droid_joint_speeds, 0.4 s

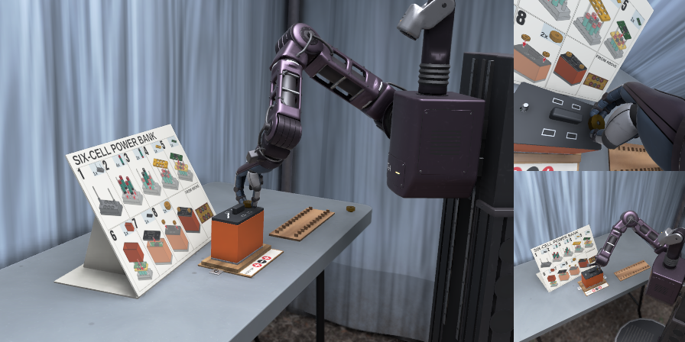R joints 126 -1 -131 107 98 -76 150, 452 -15 121, 0 0 -100, 56 -83 0, 16, tips 7 25 103, 21 51 105, 6 57 106, -9 34 48, -18 34 43. Torso joints 575. Base. Camera 561 1273 505, -10 -97 -23, -100 9 3

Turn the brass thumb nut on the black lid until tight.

[-0.03, -0.02, 0.01, -0.08, 0.11, -0.06, 0.08, 0.99, 0.005, 0.000, -0.003, 0.000, 0.000, 0.000, 0.000, 0.000, 0.000, 0.000, 0.002, 0.000, 0.000, 0.000, 0.000, 0.000, 0.000, 0.000, 0.000]
